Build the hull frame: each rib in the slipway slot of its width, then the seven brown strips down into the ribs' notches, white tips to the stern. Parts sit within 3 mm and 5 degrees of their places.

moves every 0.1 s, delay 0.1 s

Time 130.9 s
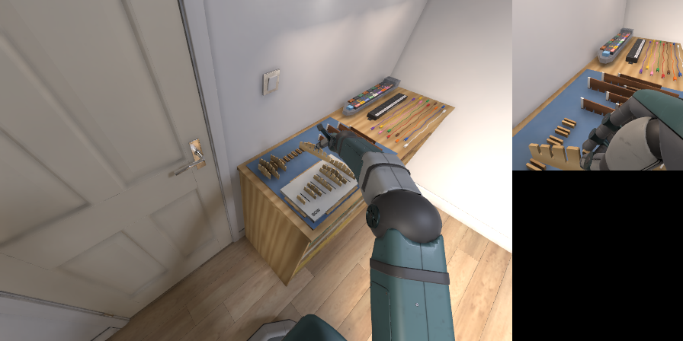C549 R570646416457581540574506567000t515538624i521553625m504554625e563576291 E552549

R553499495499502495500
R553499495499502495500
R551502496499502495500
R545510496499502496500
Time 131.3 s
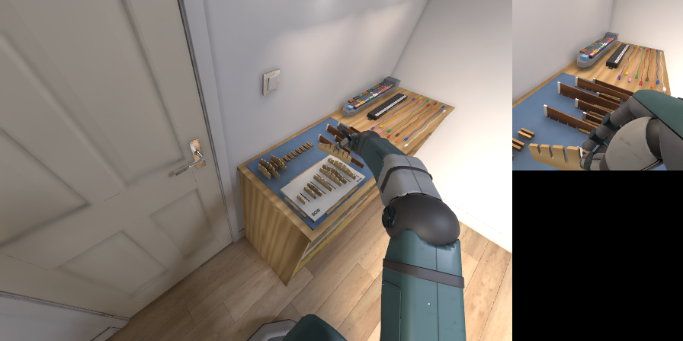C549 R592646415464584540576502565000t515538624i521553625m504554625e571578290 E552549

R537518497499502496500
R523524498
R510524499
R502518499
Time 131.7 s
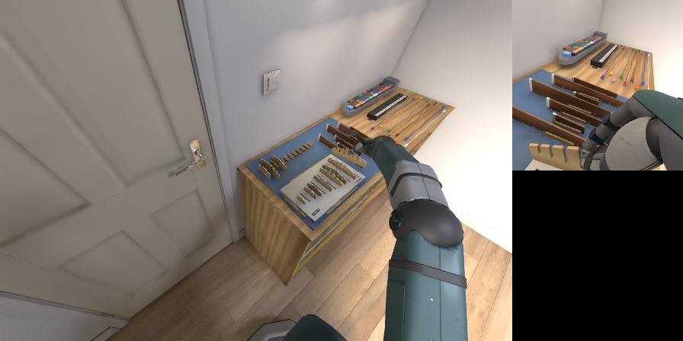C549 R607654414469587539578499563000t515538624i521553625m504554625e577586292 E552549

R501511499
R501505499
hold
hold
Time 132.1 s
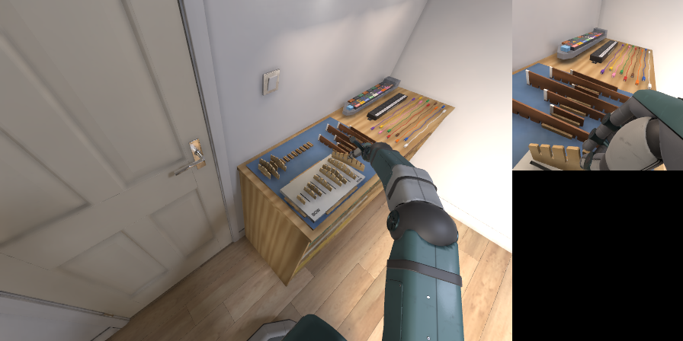C549 R608658414470587539578499563000t515538624i521553625m504554625e577587292 E552549

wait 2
R499503501
R498506500501499499500
R498506499
R499503497
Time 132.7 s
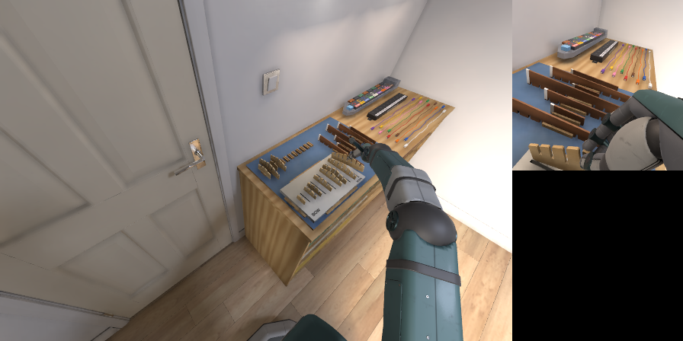C549 R607660414470587540577498563000t515538624i521553625m504554625e577587293 E552549

R500501496
R500500496
R500501496
R500502497
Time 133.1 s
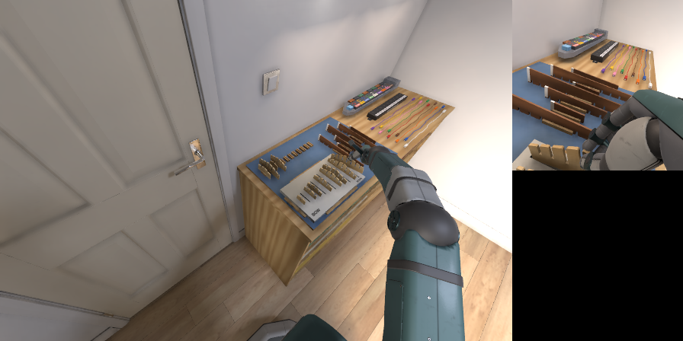C549 R607660412470587540577497563000t515538624i521553625m504554625e577585292 E552549

R500501498
hold
hold
hold
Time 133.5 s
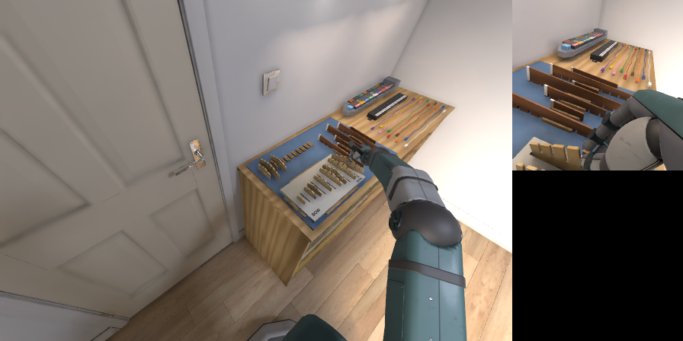C549 R607660412470587540577497563000t515538624i521553625m504554625e577585292 E552549

R498503504
R496505507t500506498i499496499m501496498
R497506506
R500504502
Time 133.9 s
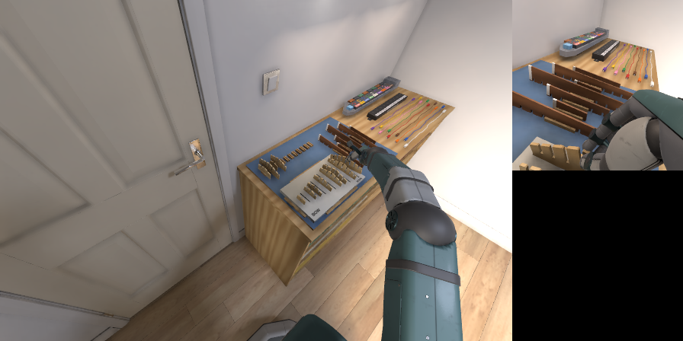C549 R606662413470587540577498564000t515538624i521553626m505553625e577588293 E552549

R502505499
R502507498
R501507498
R502506498
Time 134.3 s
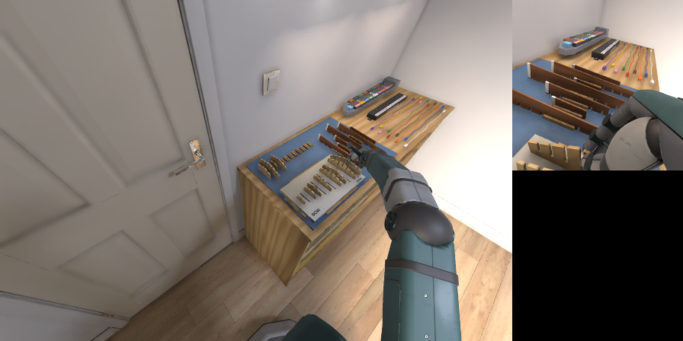C549 R607664413470587540577498563000t514538624i521553626m505553625e577588293 E552549

R503507498499500500500
R503508498
R502505498
hold
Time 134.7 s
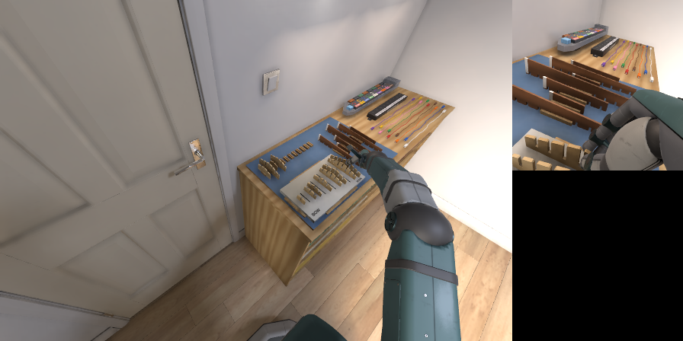C549 R608667412470587539577498563000t514538624i521553625m505553625e578589293 E552549

hold
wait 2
R501500500t501505498i500497499m500498499
Rt500502500i500499500m500499500
R501499500t500499500i500501500m500501500
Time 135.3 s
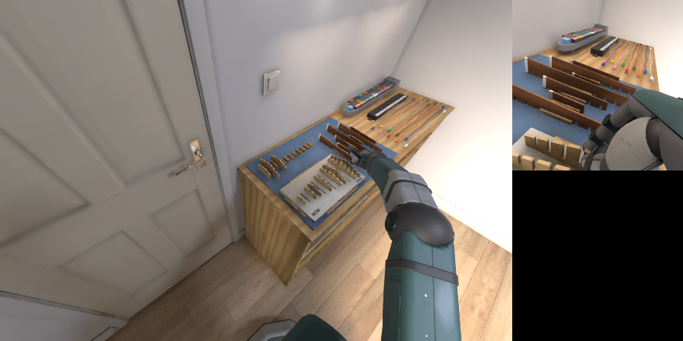C549 R608667412470587539577498563000t514538624i521553626m505553625e578589293 E552549

R500498499t500497500i500503500m500503500
R501495499
R501491498
R499484496t500501500i500503500m500502500
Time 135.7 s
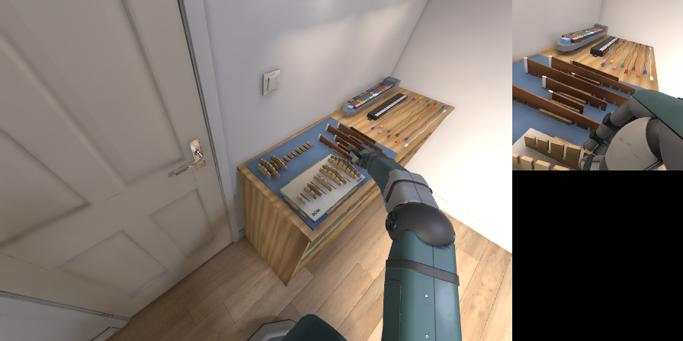C549 R608666412470587539578498563005t514535624i521555626m505556625e578589293 E552549

R494480495t501498500i500506500m500505500
R478482495502500502500i500505500
R462491496504500504500t501497500
R450497497504499506500m499501500
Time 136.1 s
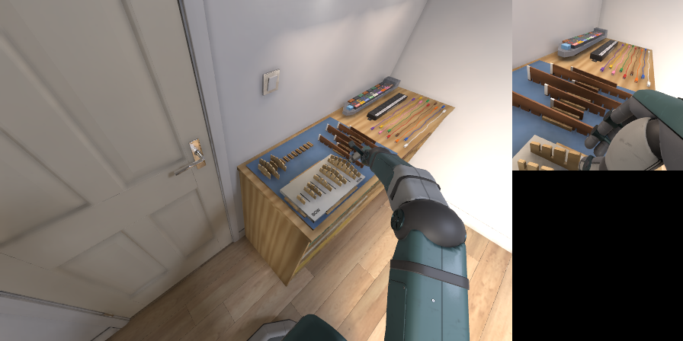C549 R602659410469586541577498563012t515534624i521561626m505561625e574579290 E552549

R445501498505499506500
R443502499505499507500
R443502499505499507500
R442502499505498507500
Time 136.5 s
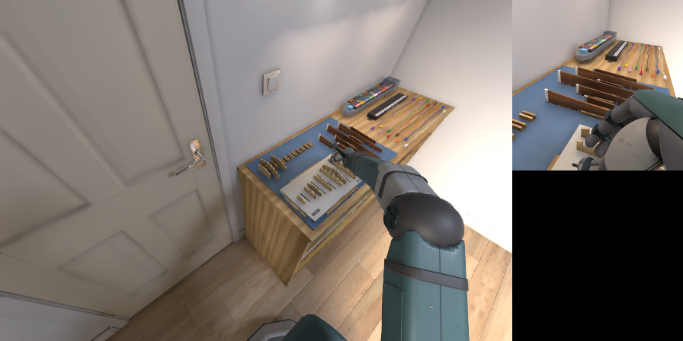C549 R580659409460579546577501564013t515533624i521561626m504561625e565574289 E552549

R442502498506498508500
R442503498506498508500
R443503499505498508500
R446503501505497507500
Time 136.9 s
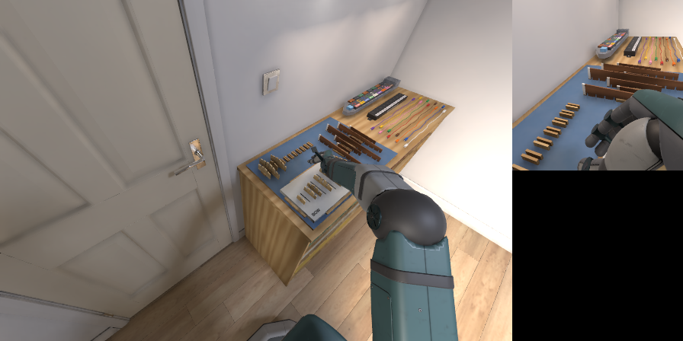C549 R560659408452572551575504566013t515533624i521561626m504561625e559572289 E552549

R450504503505497507500
R459507506504498506500
R469509509502498504500
R481508510501498502500
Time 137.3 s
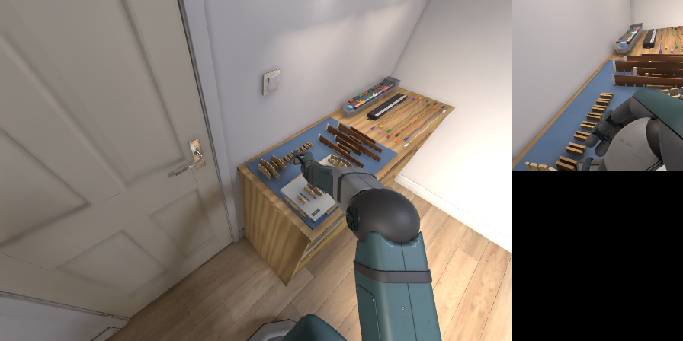C549 R538661410443563553572507569014t515533624i521561626m504561625e550575291 E552549

R489505508
R495502504
hold
R500500500
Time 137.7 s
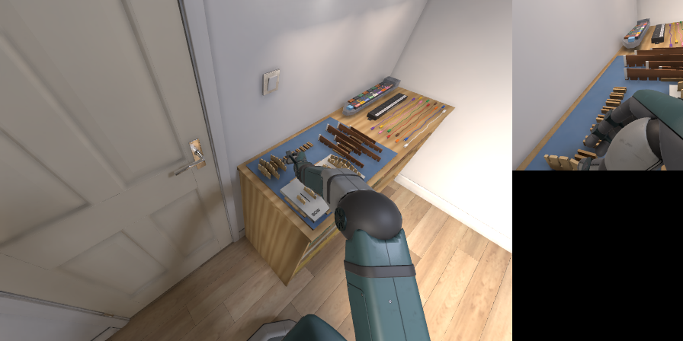C549 R534663412442562552571507570014t515533624i521561626m504561625e549578293 E552549

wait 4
R501500499
hold
hold
hold
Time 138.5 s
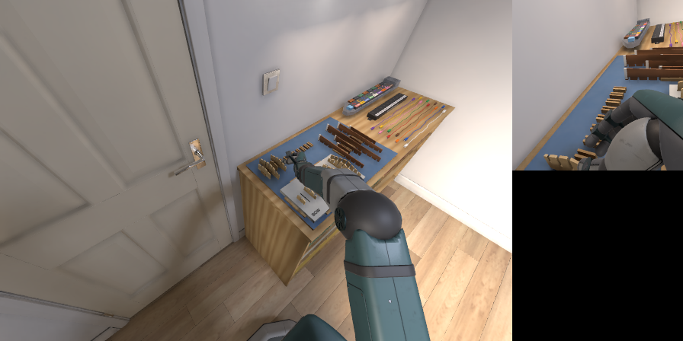C549 R534663412442562553571507570014t515533624i521561626m504561625e549578293 E552549

R498503503
R496507505
R494511508
R493513509500499501500
R493513509
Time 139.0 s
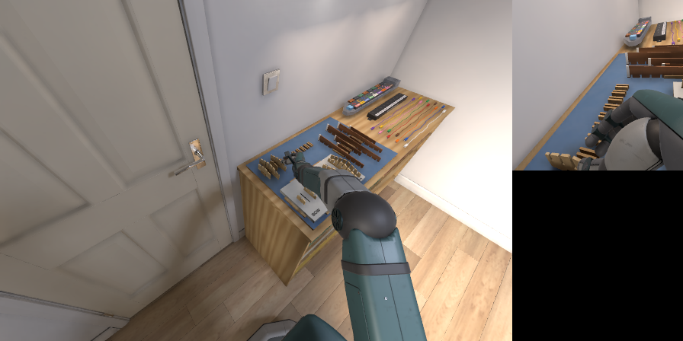C549 R532666414441562552570507571014t515533624i521561626m504561625e548581294 E552549

R494511508
R496507506
R498505503t500504501i500494500m500495500
R499503501
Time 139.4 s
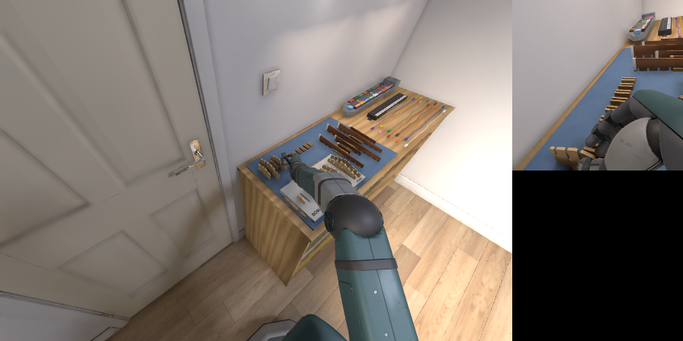C549 R530671418440561552570508571013t515533624i521561626m504561625e547588297 E552549

Rt500504500i500494500m500495500
R500500501t500506500i500493500m500495500
R500500501t500506500m500495500
Rt500503500m500495500
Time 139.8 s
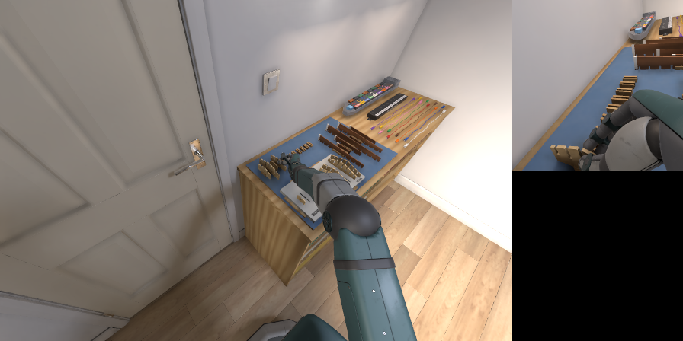C549 R529671418440561552570508571003t515537625i521555626m504555625e547588297 E552549

Rt500504498i500496498m501499499
Rt501508496i499494497m501499498
Rt501510496
Ri500497498
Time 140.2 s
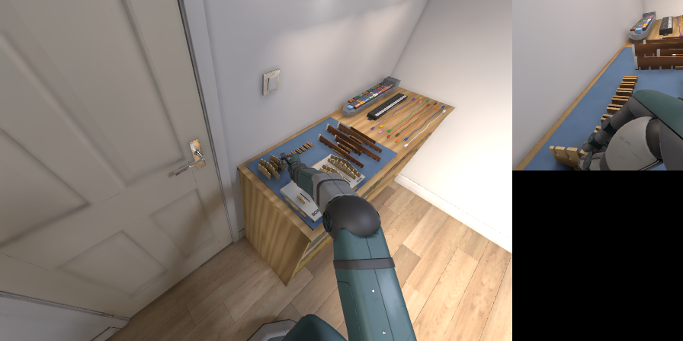C549 R529671418440561552570508571001t515536625i521551626m504553625e547589297 E552549

R500497500t501510497i500498499
R500492499
R502482497
R504474495
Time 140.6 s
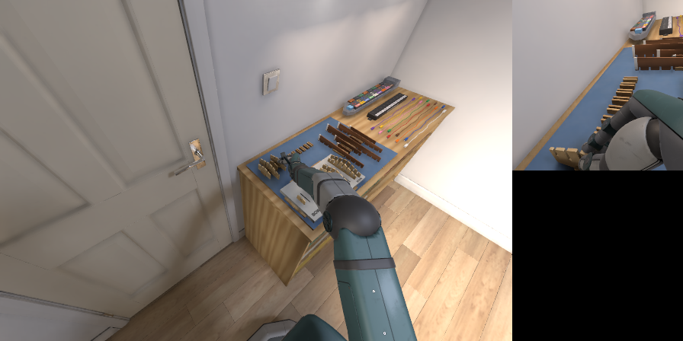C549 R529669418440561552570508571001t515536625i521550626m505553624e547586296 E552549

R508464491
R513460487499501499500
R525463482498501497500
R536472478498502495500
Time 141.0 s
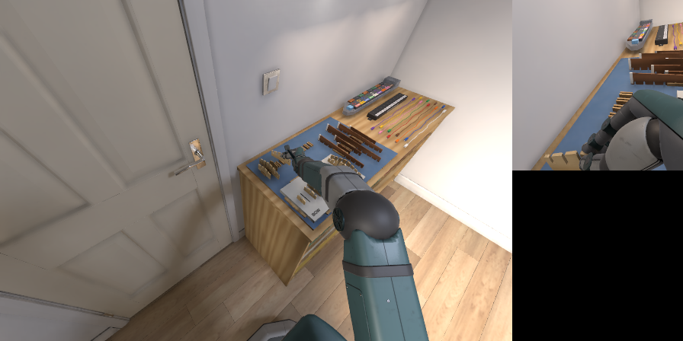C549 R534655414442562552571507570000t515537625i521550625m505554625e550573290 E552549

R544484476497503494500
R547493476496503494500
R549497476496503493500
R550498476496503493500
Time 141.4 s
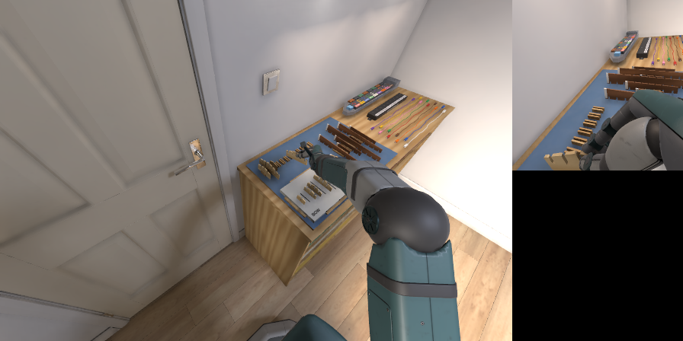C549 R552649404449569552574504567000t515537625i521550625m505554625e557563283 E552549

R551498476496503493500
R550500476496503494500
R545508479496503494500
R537517483497502495500
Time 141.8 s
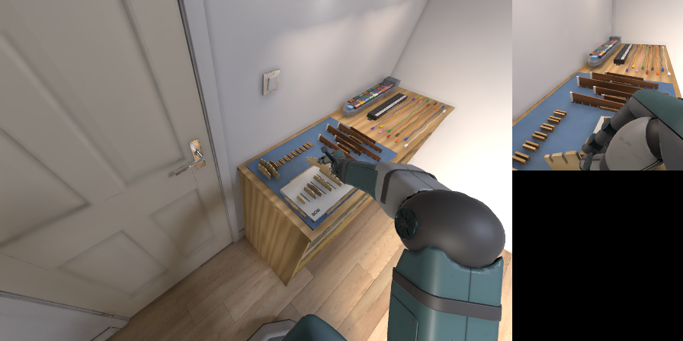C549 R571649396457575550577501564000t515537625i521550625m505554625e562559279 E552549

R522525490
R510526496t503510497
R503520499
R501512500500500500500
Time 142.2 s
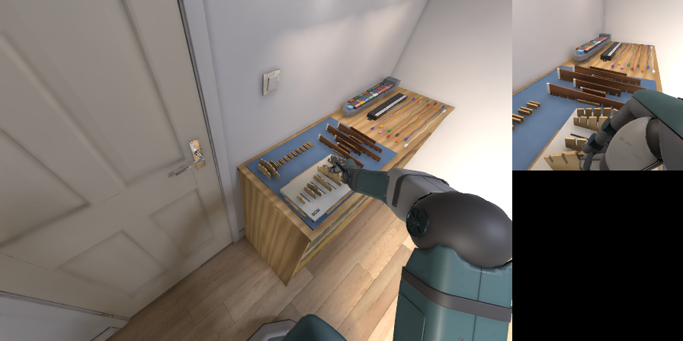C549 R581659391462578549578499563000t515537625i521550626m505554625e566562281 E552549

R501505499
hold
hold
hold
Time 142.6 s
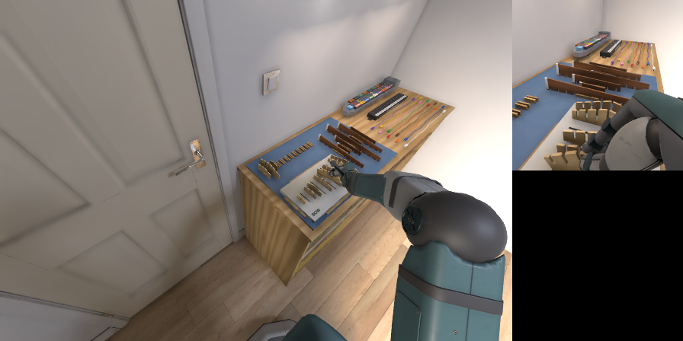C549 R581661391462578549578499562000t515537625i521550626m505554625e567563281 E552549

R500501500500502502500
R501502500499503504500
R502503500499504505500
R502503499499504505500
R501503499499504505500
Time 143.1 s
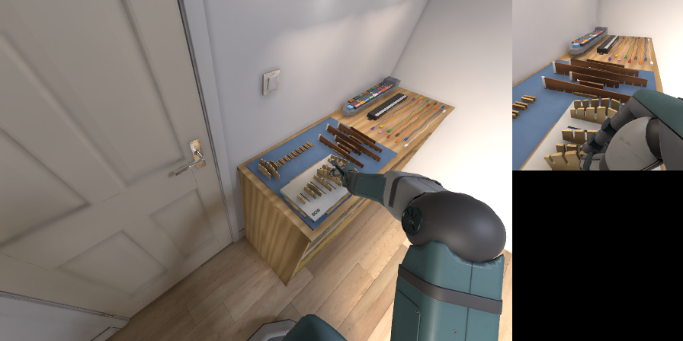C549 R581662391460577550581504559000t515537625i521550626m505554625e567564282 E552549

R501503499499504505500
R501504500
R501505499
R501504498
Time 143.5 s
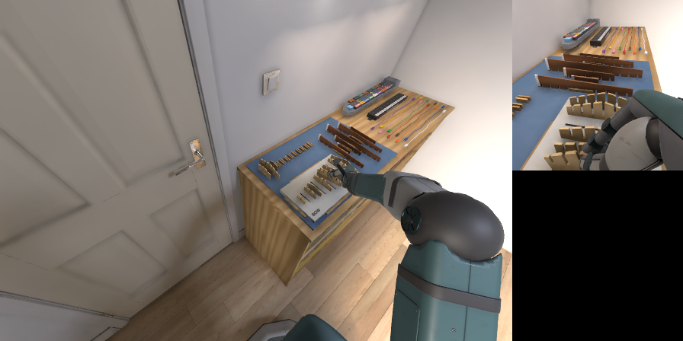C549 R582663391458575551583509555000t515537625i521550626m505554625e567564282 E552549

R500502496
R500501496
R500500496
R500501496
